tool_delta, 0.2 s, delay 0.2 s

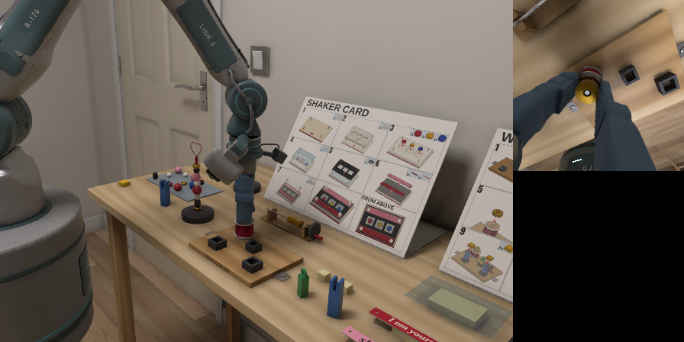R -18 379 819, 0 100 -1, -9 -1 -100, 29. Base. Camera 1245, 1 32 95, 100 -2 0

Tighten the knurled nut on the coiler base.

R497499501501501524471 B500500500
